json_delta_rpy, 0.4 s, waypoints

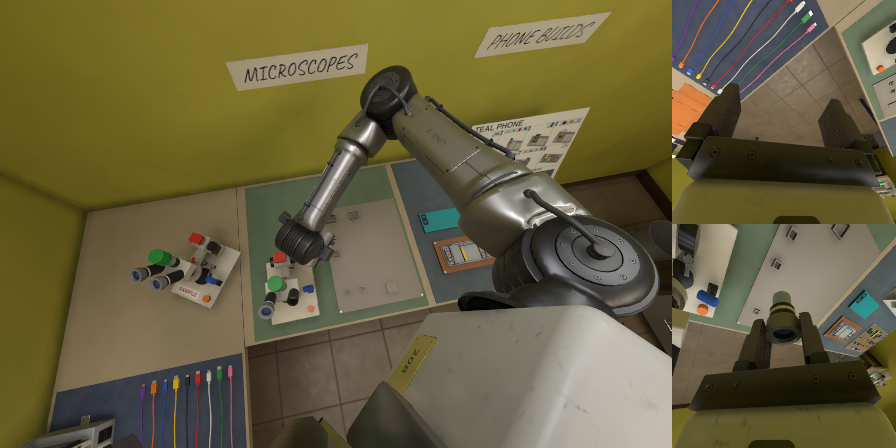R 340 -159 1002, -5 -30 -95, 10 -95 30, 36. L 325 375 1142, 0 0 -100, 0 -100 0, 94. Base. Head -50 69. Camera 196 -43 1645, 23 -28 -93, -77 -64 0

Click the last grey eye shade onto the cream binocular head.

{"right": {"position": {"x": -44.3, "y": 125.7, "z": 47.8}, "rotation": {"roll": -7.3, "pitch": -5.4, "yaw": 8.5}, "grip": 0.28}, "left": {"position": {"x": 0.0, "y": 0.3, "z": 0.0}}, "head": {"pan": 0.1, "tilt": 0.0}}
